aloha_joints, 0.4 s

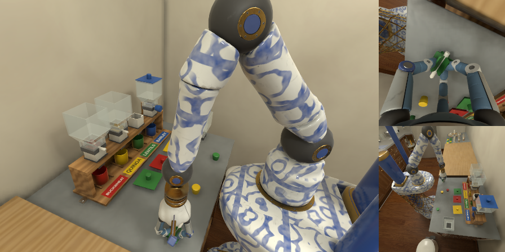R joints -33 37 -3 134 11 8 30, 334 161 36, 0 0 -100, 98 -18 0, 11, tips 0 -18 144, 7 9 140, -7 9 140. Torso joints 577. Base. Camera 211 476 609, 27 -82 -51, -93 -35 7
[-0.575, 0.653, -0.046, 2.343, 0.194, 0.145, 0.529, 0.08, 0.000, -0.018, 0.144, 0.007, 0.009, 0.140, -0.007, 0.009, 0.140, 0.577, 0.000, 0.000, 0.000]

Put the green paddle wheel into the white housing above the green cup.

[-0.581, 0.628, -0.054, 2.347, 0.192, 0.166, 0.531, 0.09, 0.000, 0.009, 0.128, -0.015, -0.008, 0.121, 0.015, -0.008, 0.121, 0.577, 0.000, 0.000, 0.000]
